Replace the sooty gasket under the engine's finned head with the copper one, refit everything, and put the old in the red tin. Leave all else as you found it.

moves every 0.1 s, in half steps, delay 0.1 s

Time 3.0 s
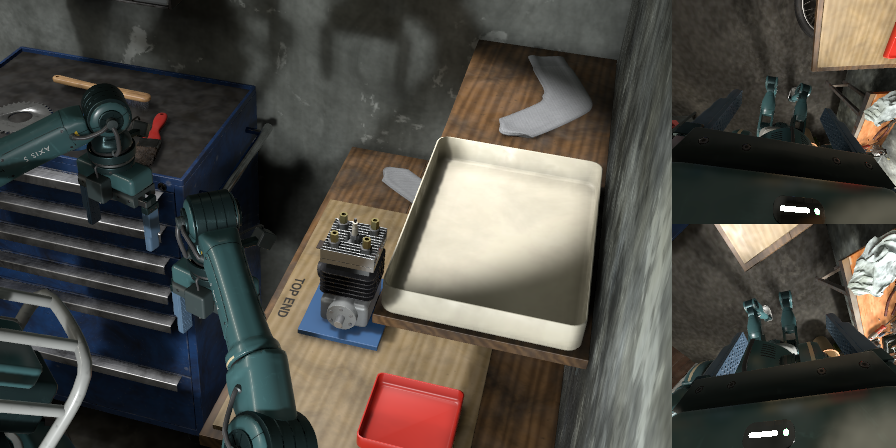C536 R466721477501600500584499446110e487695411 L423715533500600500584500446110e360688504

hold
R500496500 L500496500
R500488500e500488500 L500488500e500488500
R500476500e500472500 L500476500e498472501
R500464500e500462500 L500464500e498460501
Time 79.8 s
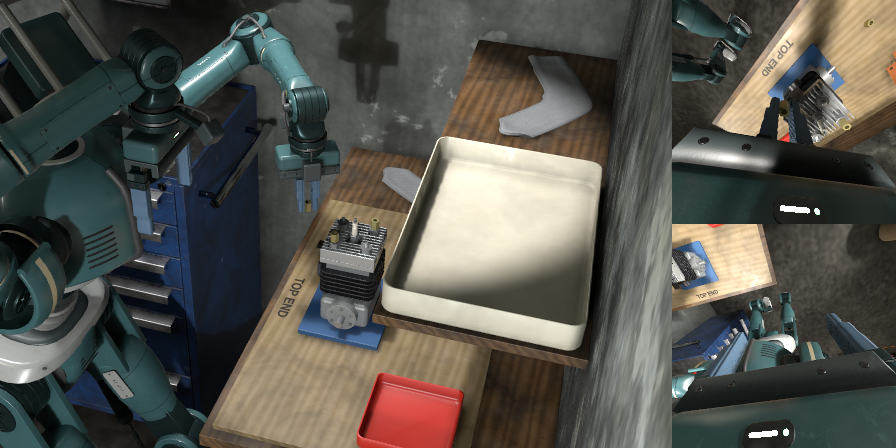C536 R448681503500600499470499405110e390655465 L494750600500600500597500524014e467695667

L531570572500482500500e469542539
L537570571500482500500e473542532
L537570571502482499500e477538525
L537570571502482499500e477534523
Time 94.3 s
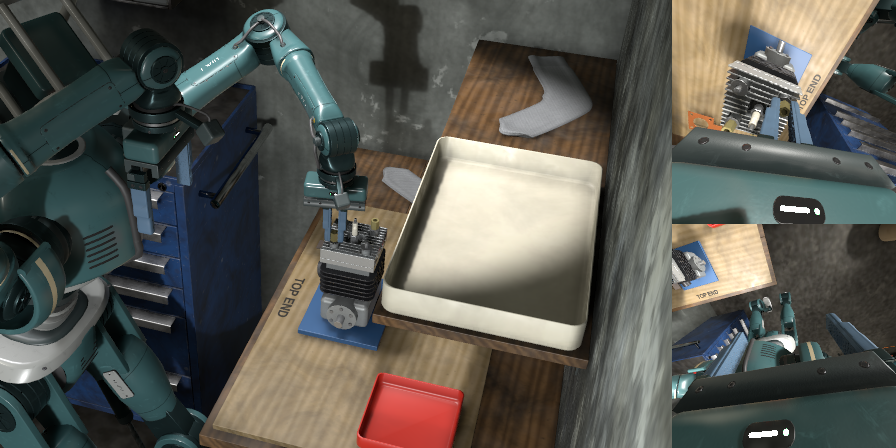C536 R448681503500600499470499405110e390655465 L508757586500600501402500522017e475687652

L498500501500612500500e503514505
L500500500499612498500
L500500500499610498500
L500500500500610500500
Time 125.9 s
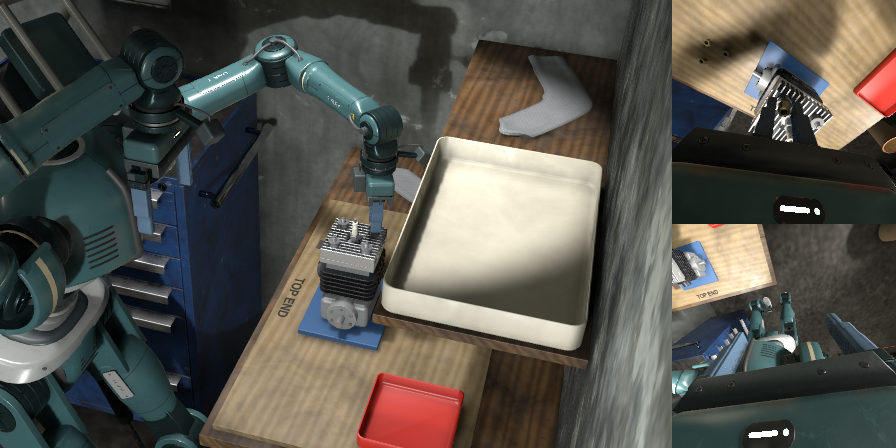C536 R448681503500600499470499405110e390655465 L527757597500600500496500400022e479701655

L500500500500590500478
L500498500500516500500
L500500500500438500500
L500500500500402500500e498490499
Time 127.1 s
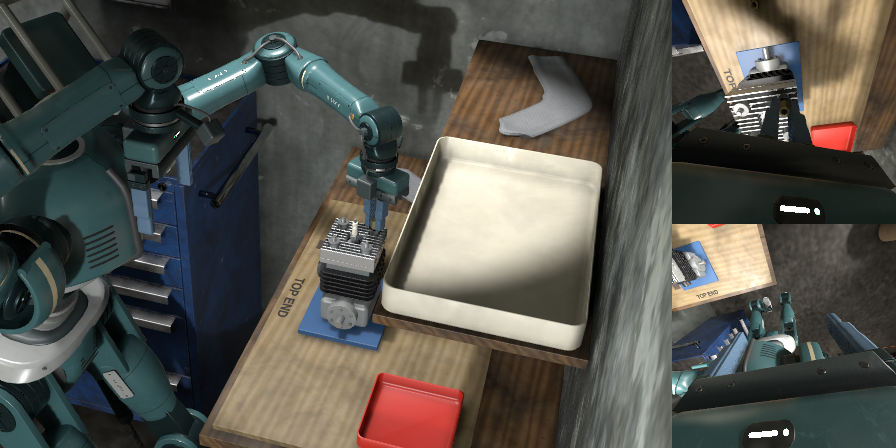C536 R448681503500600499470499405110e390655465 L527757597500600501584500446013e479698654

L500500500496410501510
L500500500498484501509
L500500500498560501500e499500502
L500500500500598500500
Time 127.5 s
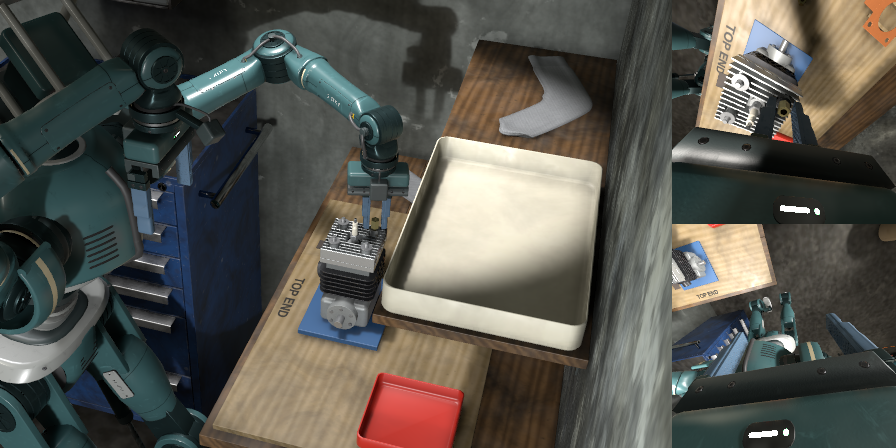C536 R448681503500600499470499405110e390655465 L527757597500600500600500495022e479698654

L500500500499606498500
L500500500499606498500
L500500500500606500500e502504499
L500500500502604499500
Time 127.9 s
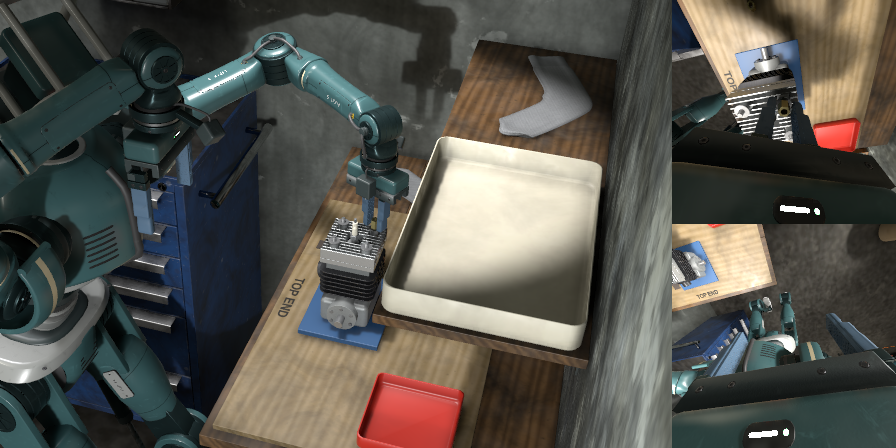C536 R448681503500600499470499405110e390655465 L527757597500600500568500427022e479700655

L502500499501604498500
L500500500500606500500
L500500500500606500500
L501500502502604499500e500502500
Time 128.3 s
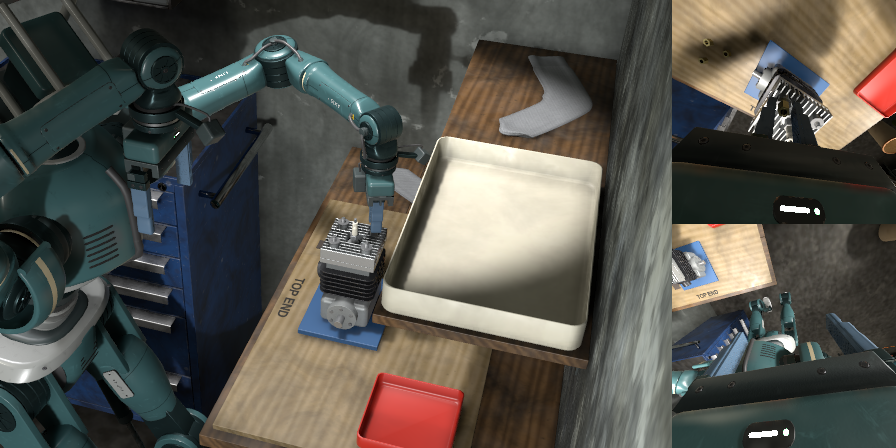C536 R448681503500600499470499405110e390655465 L527757597500600500496500400022e479701655

L500500500502590499478
L499500498500516500500
L500500500498438501500
L500500500498402501500e496488501
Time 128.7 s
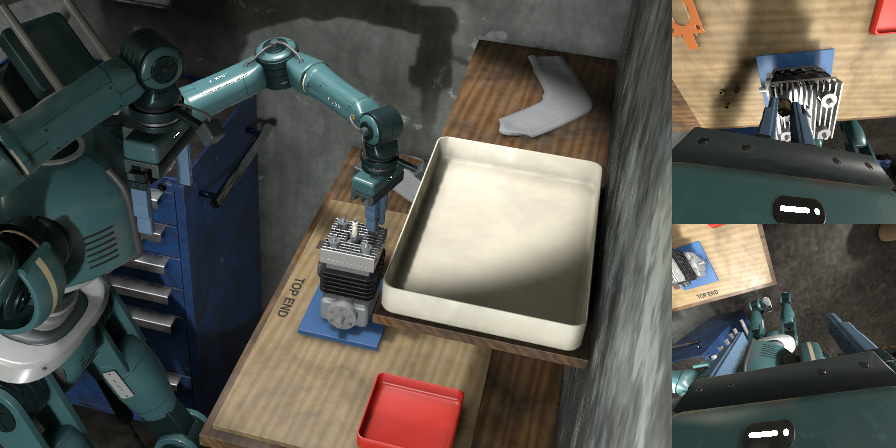C536 R448681503500600499470499405110e390655465 L527757597500600500448500415014e480702655

L500500500500396500500
L500500500500394500500
L500500500498396501500
L500500500498396501500
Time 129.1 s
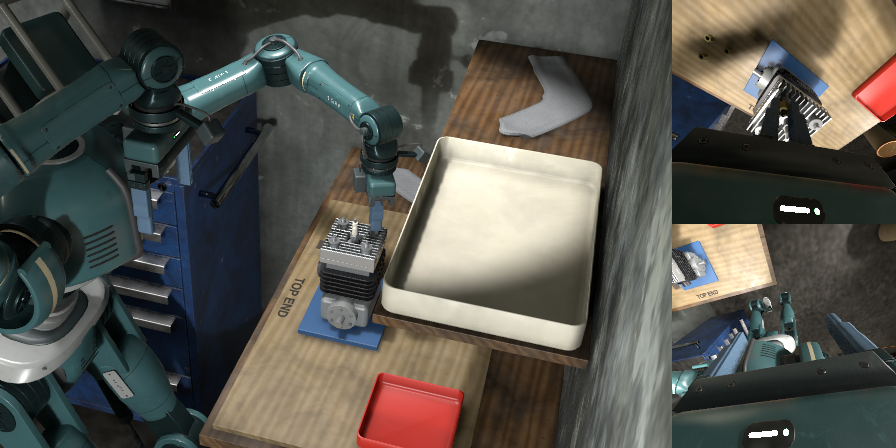C536 R448681503500600499470499405110e390655465 L527757597500600500521500402013e479700654

L500500500498394501500e498490499
L500500500498394501500
L500500500498396501500
L500500500496396501500
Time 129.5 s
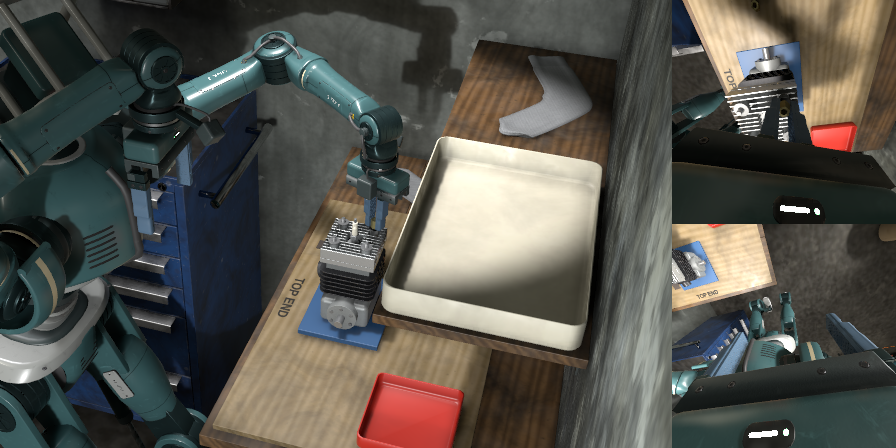C536 R448681503500600499470499405110e390655465 L527757597500600501584501446013e479698654

L500500500496410501510e496490501
L500500500498482499509
L502500499499562498500
L500500500500598500500
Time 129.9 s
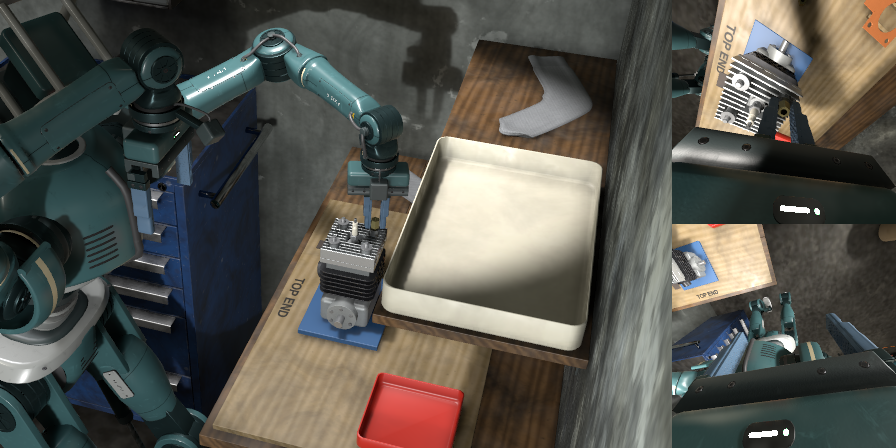C536 R448681503500600499470499405110e390655465 L527757597500600500600500495022e479697654

L500500500500604500500
L500500500500606500500e501506502
L500502500500604500500
L500500500500604500500
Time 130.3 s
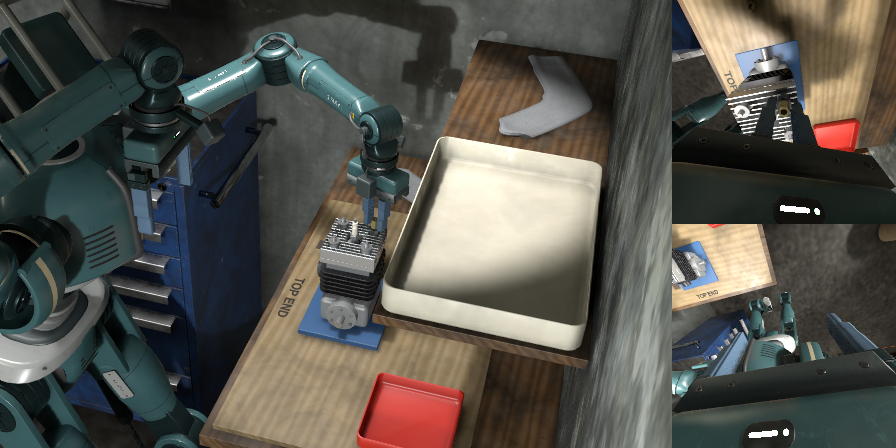C536 R448681503500600499470499405110e390655465 L527757597500600500568500427022e479699655

L500500500502606499500
L500500500501606498500e502504499
L500500500500604500500
L500500500500604500500
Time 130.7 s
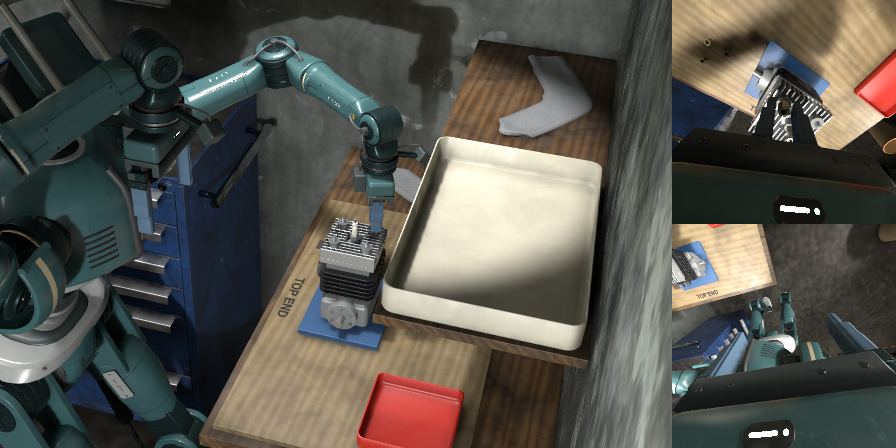C536 R448681503500600499470499405110e390655465 L527757597500600500496500400022e479701655

L500500500500590500478
L500500500500518500500e498496501
L500500500500440500500
L500500500500402500500
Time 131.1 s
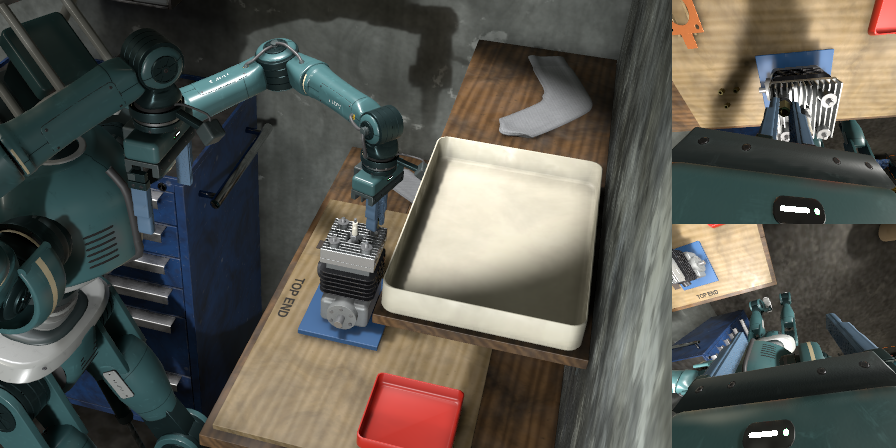C536 R448681503500600499470499405110e390655465 L527757597499600500447500415014e480702655

L500500500500394500500
L500500500500394500500e498488499
L500500500498394501500
L500500500498394501500
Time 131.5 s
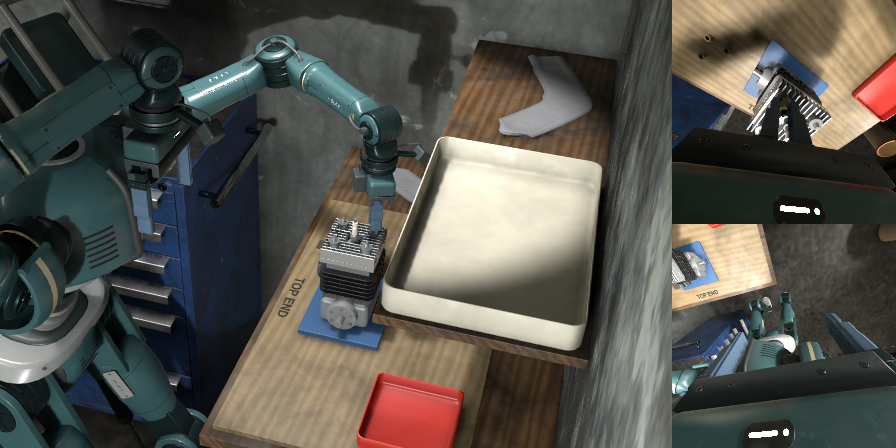C536 R448681503500600499470499405110e390655465 L527757597500600500520500402013e479700655

L500500500498396501500
L500500500498396501500e498488499
L500500500498394501500
L500500500498396501500
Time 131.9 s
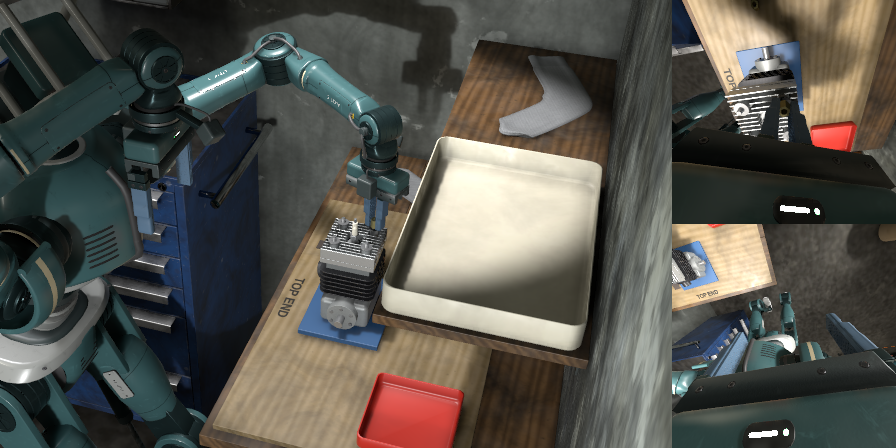C536 R448681503500600499470499405110e390655465 L527757597500600500584500446013e479698654

L500500500498404501500
L500500500498438501500
hold
L500500500498496501500
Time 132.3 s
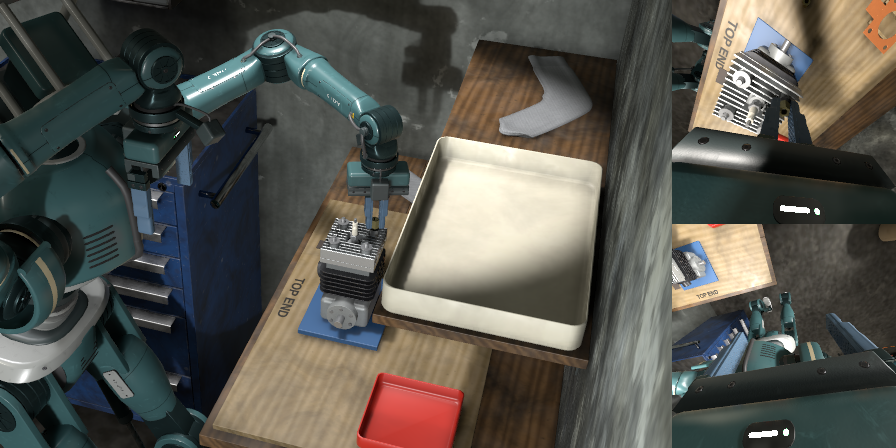C536 R448681503500600499470499405110e390655465 L527757597500600500600500508013e479697654

hold
hold
L500500500500544500510e498498501
L500500500499588498509
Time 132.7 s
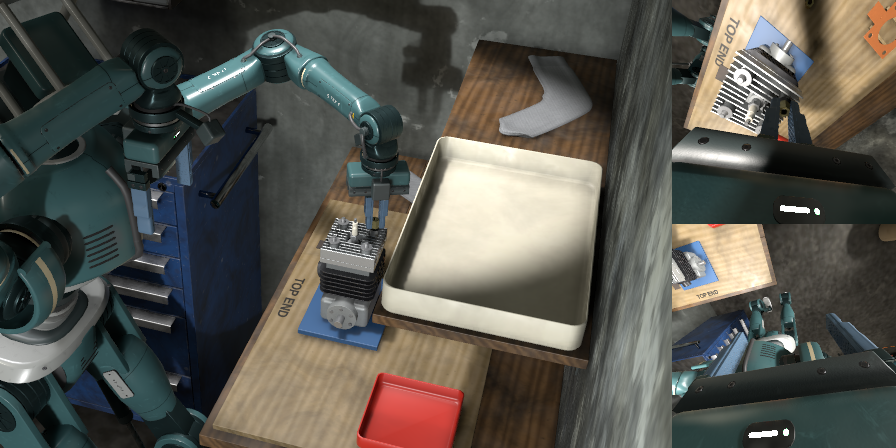C536 R448681503500600499470499405110e390655465 L527757597500600500600500510013e479697654

L502500499499604498500
L500500500500606500500
L500500500500606500500e502504499
L500500500502604499500
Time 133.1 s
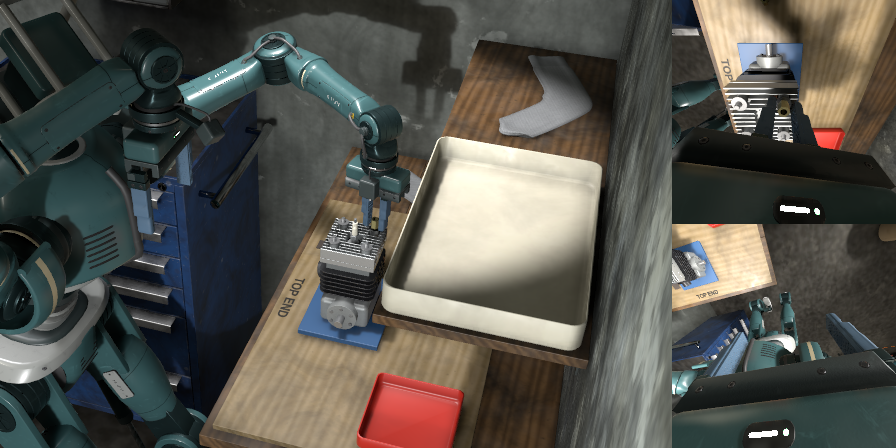C536 R448681503500600499470499405110e390655465 L527757597500600500581500442022e479699655

L500500500502604499500
L500500500500606500500
L501500502500604500500e501504502
L500500500500604500500
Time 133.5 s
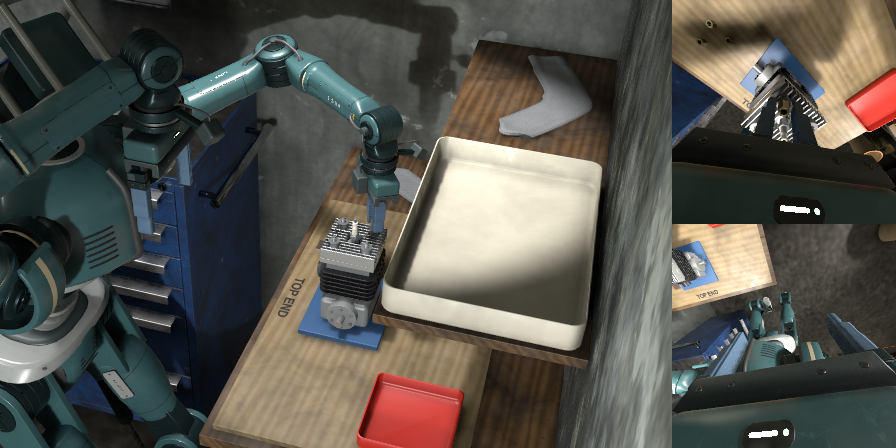C536 R448681503500600499470499405110e390655465 L527757597500600500516500401022e479701655

L500500500499604498500
L500502500501590498478
L500500500502516499500
L499500498501440502500e499490496
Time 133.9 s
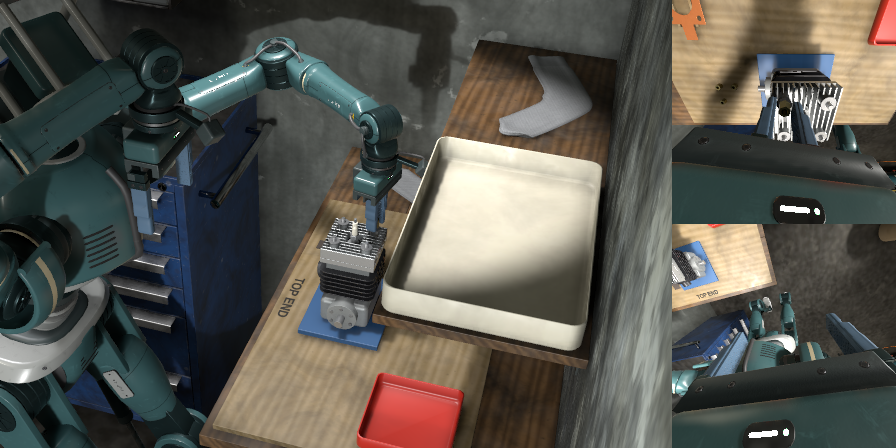C536 R448681503500600499470499405110e390655465 L527757597500600500445500417020e480702655

L500498500498402501500
L500498500498394501500
L500498500498396501500
L500498500500394500500e498490499
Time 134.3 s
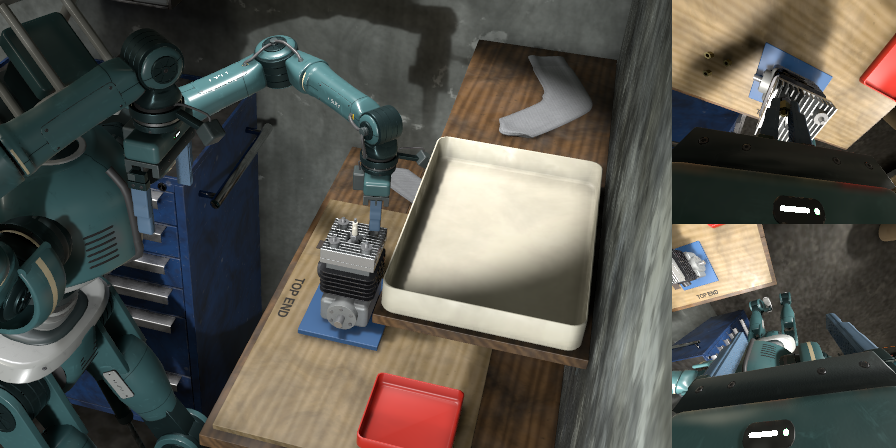C536 R448681503500600499470499405110e390655465 L527757597500600500501500400013e479701655

L500498500498394501500
L500498500498396501500
L500498500498396501500e498488499
L500498500498394501500
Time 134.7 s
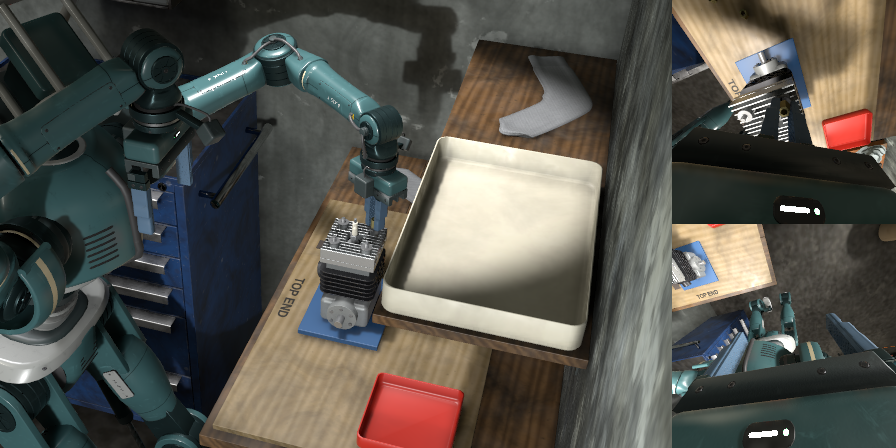C536 R448681503500600499470499405110e390655465 L527757597500600500572500430013e479699654

L500498500498394501500
L500498500498408501510
L500498500498484501509
L500500500498562501500e499502502
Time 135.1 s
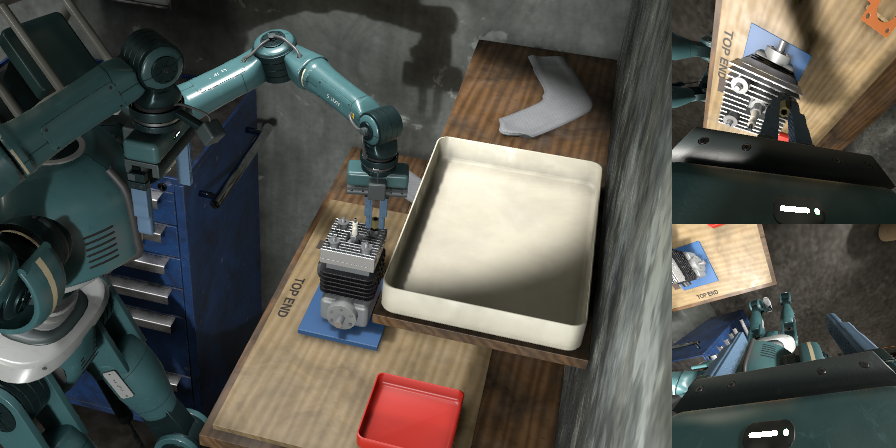C536 R448681503500600499470499405110e390655465 L527757597500600501600500499014e479697654

L500502500500598500500
L500500500499606498500
L500500500500606500500
L500500500502606499500e502504499
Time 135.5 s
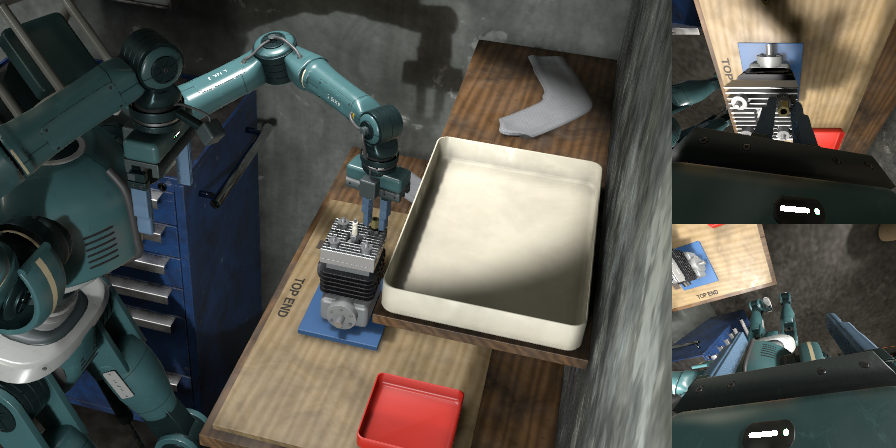C536 R448681503500600499470499405110e390655465 L527757597500600500582500442022e479699654

L500502500501604498500
L500500500499606498500
L501500502500606500500
L501500502502604499500e500500500
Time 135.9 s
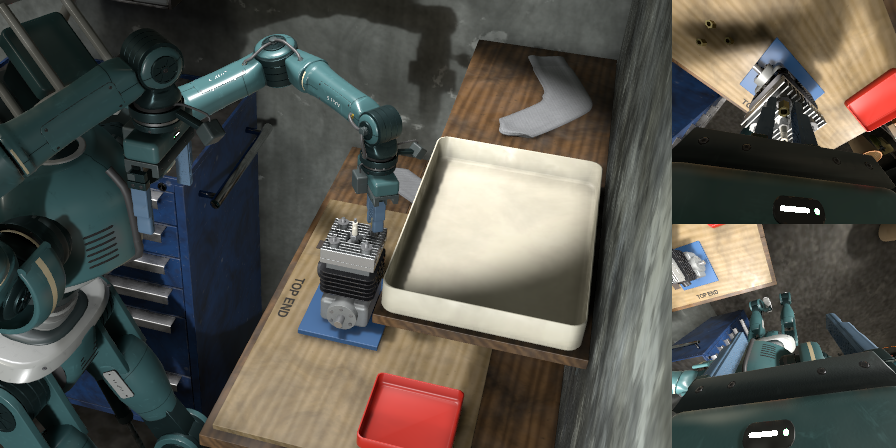C536 R448681503500600499470499405110e390655465 L527757597500600500516500401022e479701655

L500500500502604499500
L499498498500590500478
L500502500500518500500
L500500500500438500500
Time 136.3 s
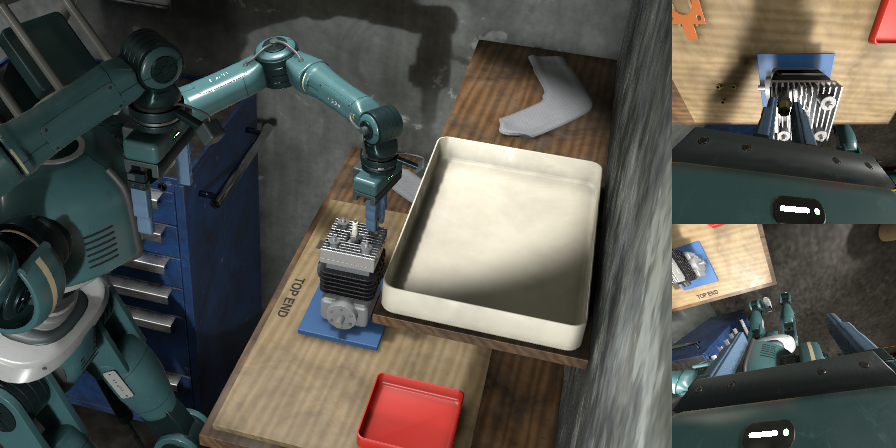C536 R448681503500600499470499405110e390655465 L527757597500600500444500417016e480702655

L500500500500402500500
L500500500500396500500e498490499
L500500500498394501500
L500500500498394501500
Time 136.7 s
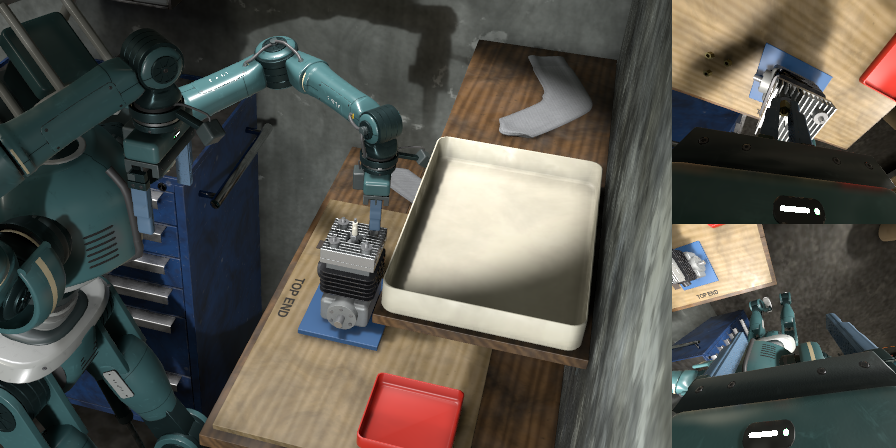C536 R448681503500600499470499405110e390655465 L527757597500600500501500400013e479701655

L500500500498396501500e498490499
L500500500498396501500
L500500500498396501500
L500500500498394501500
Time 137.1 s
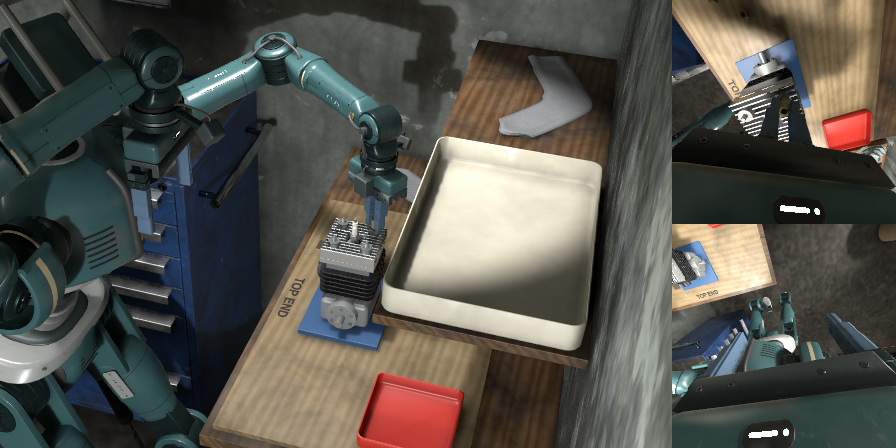C536 R448681503500600499470499405110e390655465 L527757597500600501572500430013e479699654

L500500500496394501500e498492501
L500500500496408501510
L500502500498484501509
L500502500500562500500
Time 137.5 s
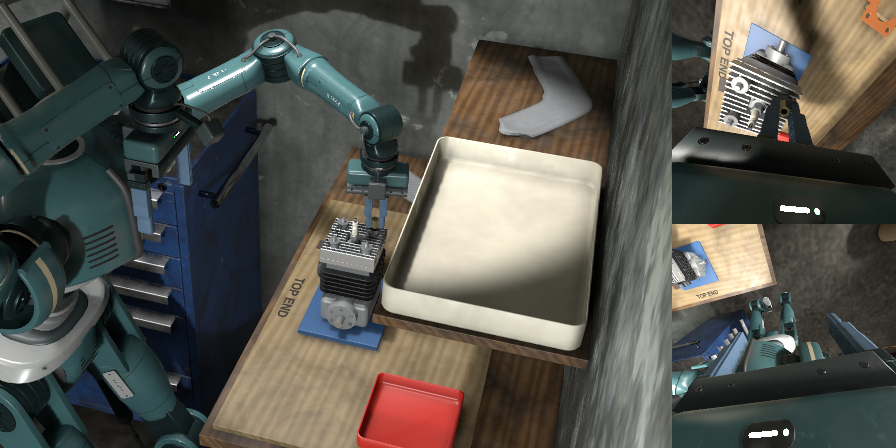C536 R448681503500600499470499405110e390655465 L527757597500600500600500498017e479697654

L500500500499598498500e501504502
L500498500499606498500
L500498500500606500500
L500500500502606499500
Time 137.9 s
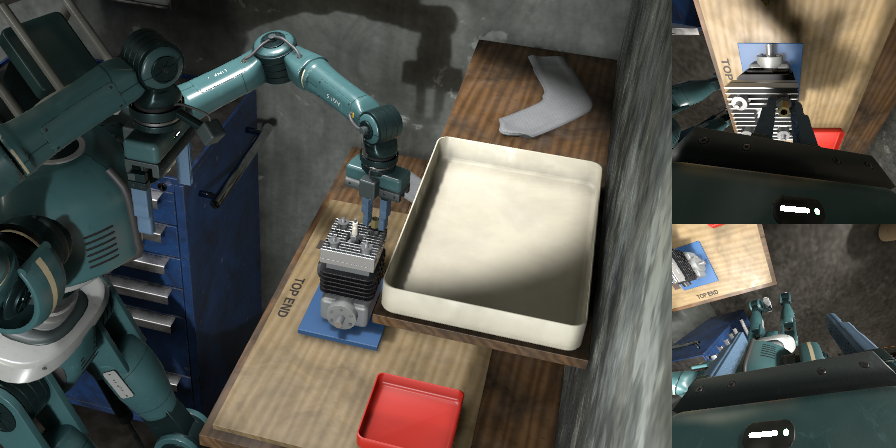C536 R448681503500600499470499405110e390655465 L527757597500600500582500442022e479699655

L502502499500604500500e500502500
L500500500500604500500
L500498500499604498500
L500500500501606498500
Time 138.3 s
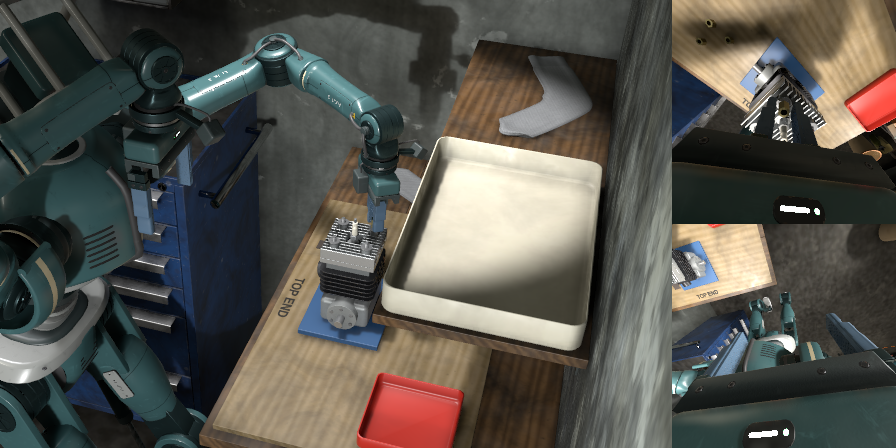C536 R448681503500600499470499405110e390655465 L527757597500600500516500401022e479700655

L500502500502606499500
L500500500502590499478
L500500500500516500500e498494501
L500500500500438500500
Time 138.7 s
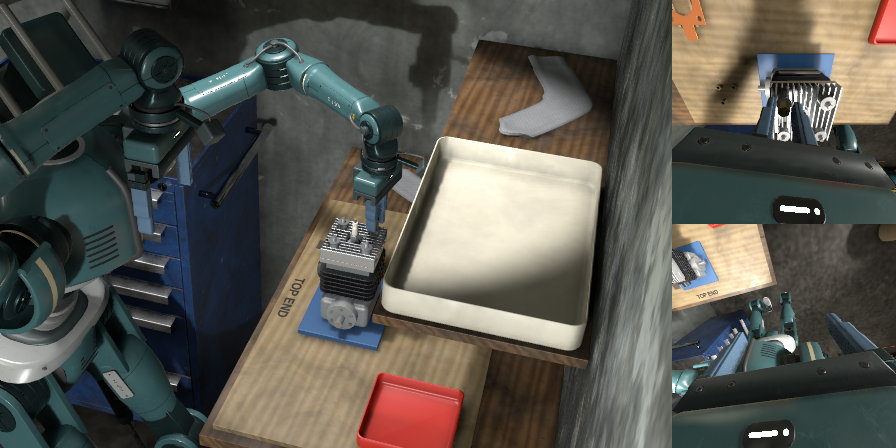C536 R448681503500600499470499405110e390655465 L527757597500600500444500417021e480702655

L500500500500402500500
L500500500498396501500
L500500500498394501500
L500500500498396501500e498488499
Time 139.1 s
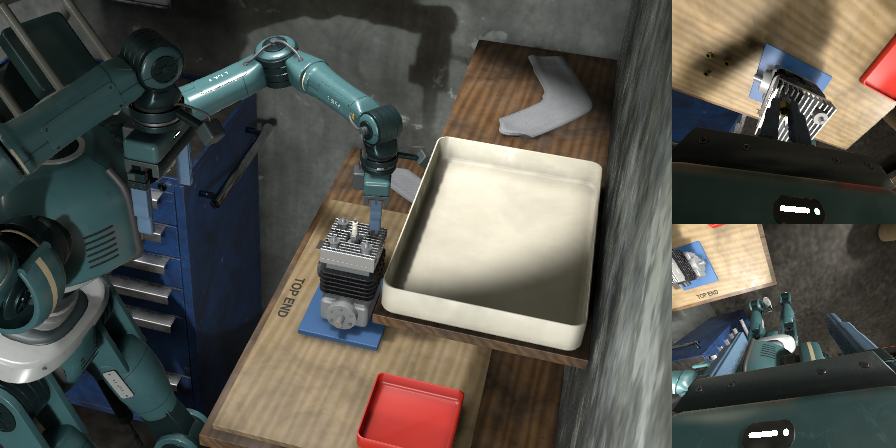C536 R448681503500600499470499405110e390655465 L527757597500600500501500400013e479701655

L500500500498396501500
L500500500498396501500
L500500500498396501500
L500500500498394501500e498490499
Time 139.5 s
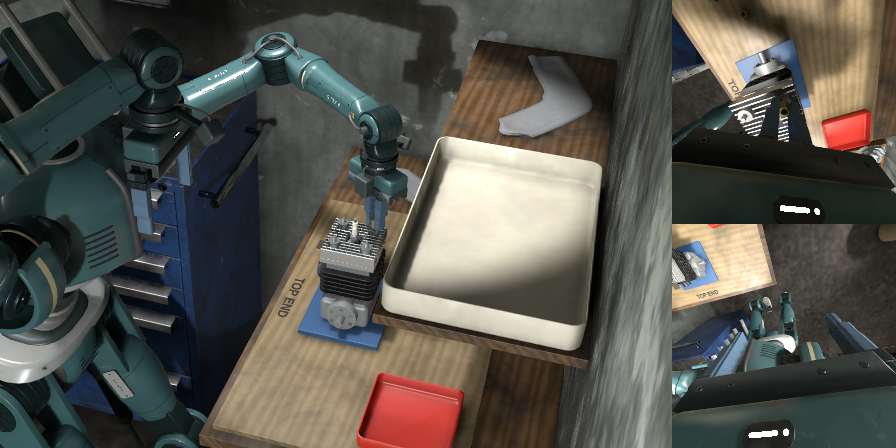C536 R448681503500600499470499405110e390655465 L527757597500600501572500430013e479699654

L500500500498394501500
L500500500498402501500
L500500500498438501500
hold
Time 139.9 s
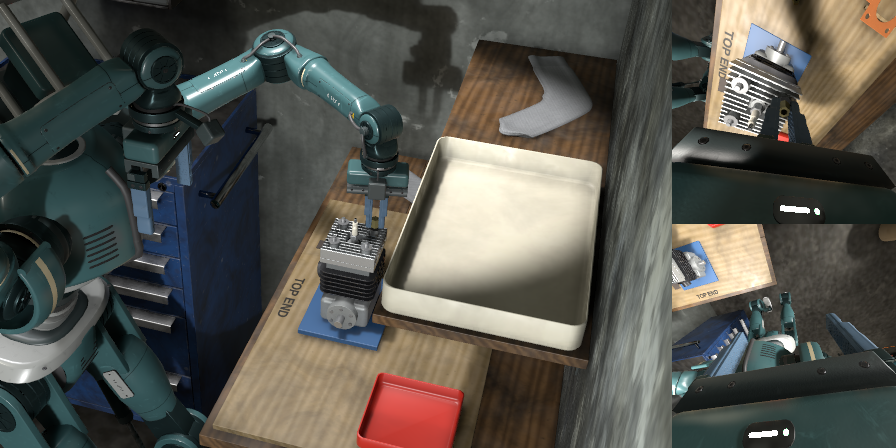C536 R448681503500600499470499405110e390655465 L527757597500600501600500500013e479697654

hold
hold
L502500499498544501510
L502500499499588498509e501504502
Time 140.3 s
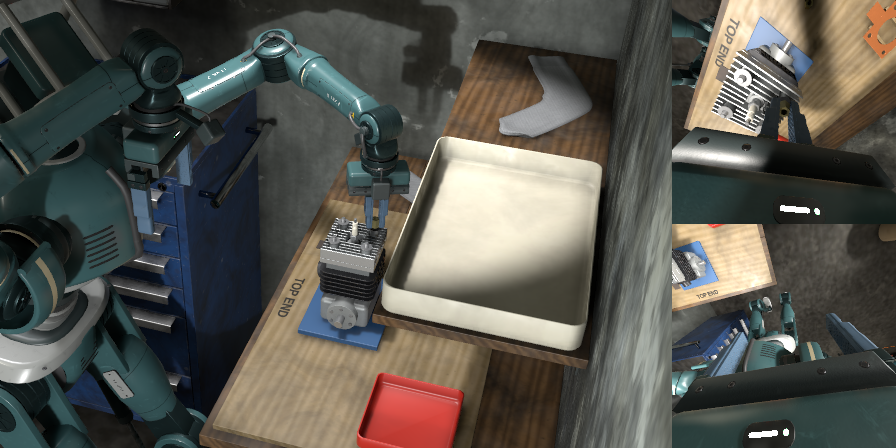C536 R448681503500600499470499405110e390655465 L527757597500600500600500510013e479697654

L500500500499604498500
L498500501500606500500
L500500500500604500500
L502500499500604500500e500502500
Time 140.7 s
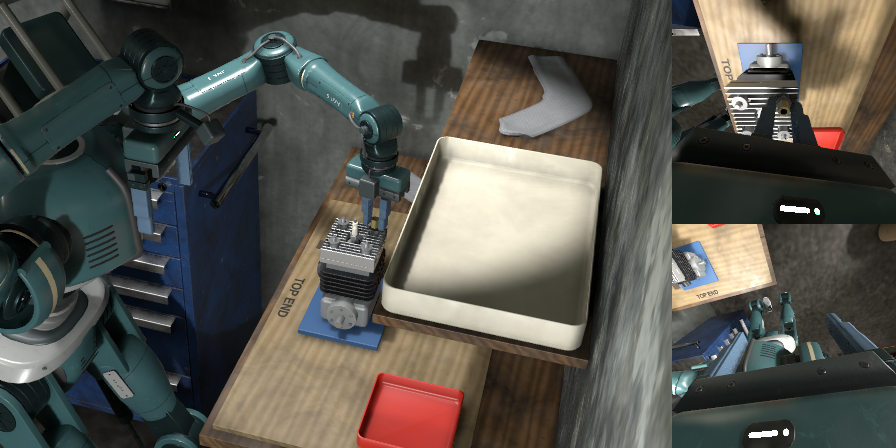C536 R448681503500600499470499405110e390655465 L527757597500600500581500442022e479699655

L500500500502606499500
L500500500501606498500
L500500500500604500500
L500500500500604500500
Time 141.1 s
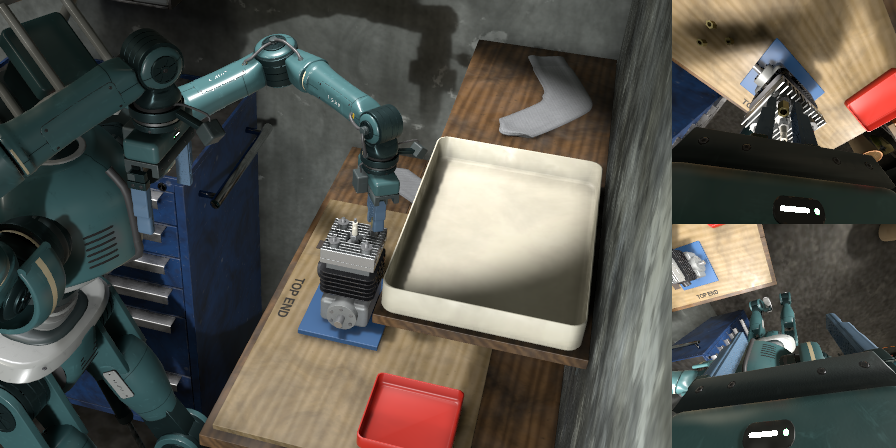C536 R448681503500600499470499405110e390655465 L527757597500600500516500401022e479700655

L500500500502604499500e500502500
L498500501502590499478
L500500500500518500500
L500500500498440501500
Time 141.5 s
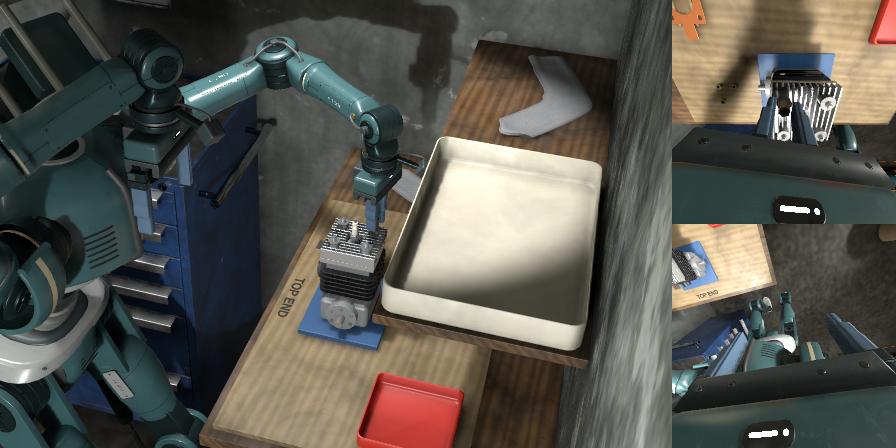C536 R448681503500600499470499405110e390655465 L527757597500600500445500417021e480702655

L500500500500402500500e498488499
L500500500500396500500
L500500500498394501500
L500500500498394501500
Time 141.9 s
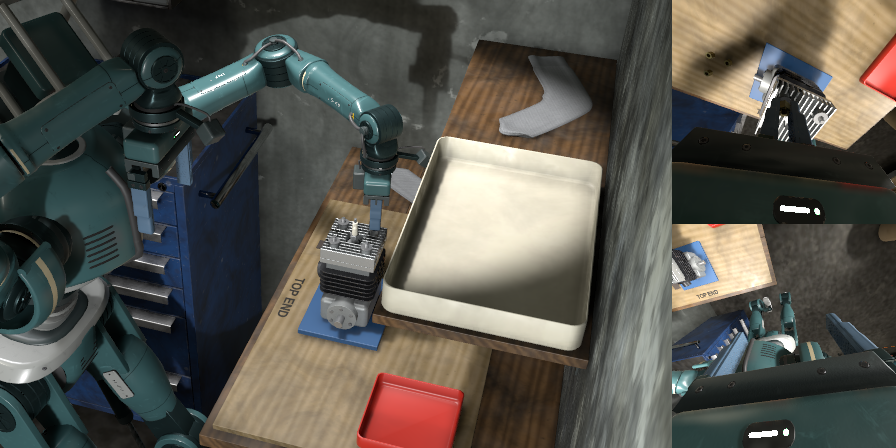C536 R448681503500600499470499405110e390655465 L527756597500600500501500400013e479700655

L500500500498396501500
L500500500498396501500e498490499
L500500500498396501500
L500500500498394501500
